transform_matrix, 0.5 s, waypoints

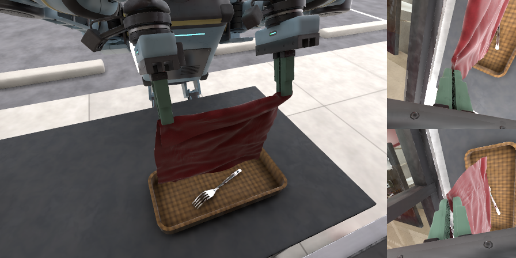R 626 -109 324, 49 5 -87, -86 -14 -49, 7. L 598 136 327, 50 5 -86, -85 -13 -50, 2. Base. Camera 879 -122 552, -67 17 -72, 22 97 2
right matrix: 0.147 -0.858 0.493 0.626 -0.989 -0.141 0.049 -0.109 0.027 -0.495 -0.869 0.324; gripper: 0.007
left matrix: 0.141 -0.854 0.501 0.598 -0.990 -0.131 0.055 0.136 0.019 -0.503 -0.864 0.327; gripper: 0.002
base: 0.000 0.000 0.000

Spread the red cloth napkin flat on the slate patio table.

right matrix: 0.147 -0.858 0.493 0.627 -0.989 -0.141 0.049 -0.109 0.027 -0.495 -0.869 0.324; gripper: 0.005
left matrix: 0.141 -0.854 0.501 0.598 -0.990 -0.131 0.055 0.136 0.019 -0.504 -0.863 0.327; gripper: 0.000
base: -0.058 0.002 -0.093
